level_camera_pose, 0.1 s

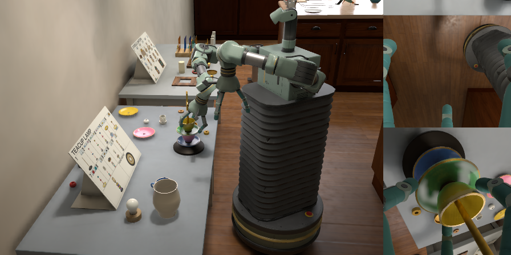R -23 824 1600, -31 92 23, -74 -39 55, 89, tips 0 -53 146, 45 26 146, -45 26 147. L 128 633 1356, 0 100 0, -40 0 92, 142, tips 0 82 147, 71 -41 147, -71 -41 147. Base. Camera 1704, -1 47 89, 100 3 0
R494706650469592523426461555089t500500500i500500500m500500500 L532658589500600500460500592142t500500500i500500500m500500500 B500500500

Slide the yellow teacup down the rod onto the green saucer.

R494706650469592523426461555095t500499500i502502500m497502500
